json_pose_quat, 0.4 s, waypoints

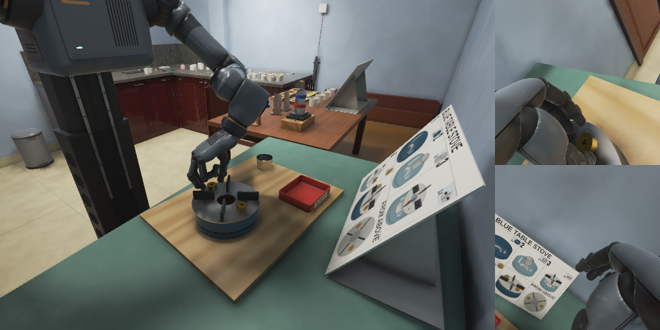R 599 69 557, 0 0 -100, 100 0 0, 96, tips 17 -13 122, 29 106 124, 6 107 125, -18 107 121. L 445 0 96, -1 0 -100, 51 86 0, 33, tips 17 -22 123, 26 -71 124, 6 -72 124, -13 -40 67. Camera 823 -386 424, -50 73 -47, 83 56 -1
{"right": {"position": [0.599, 0.069, 0.557], "rotation": [0.000, -0.707, -0.707, 0.000], "gripper": 0.096, "thumb": [0.017, -0.013, 0.122], "index": [0.029, 0.106, 0.124], "middle": [0.006, 0.107, 0.125], "ring": [-0.018, 0.107, 0.121]}, "left": {"position": [0.445, 0.000, 0.096], "rotation": [0.003, -0.264, -0.965, -0.001], "gripper": 0.033, "thumb": [0.017, -0.022, 0.123], "index": [0.026, -0.071, 0.124], "middle": [0.006, -0.072, 0.124], "ring": [-0.013, -0.040, 0.067]}}

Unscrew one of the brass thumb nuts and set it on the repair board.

{"right": {"position": [0.598, 0.069, 0.557]}, "left": {"position": [0.445, 0.000, 0.085], "rotation": [0.001, -0.264, -0.965, -0.002], "thumb": [0.017, -0.022, 0.124], "index": [0.026, -0.072, 0.124]}}
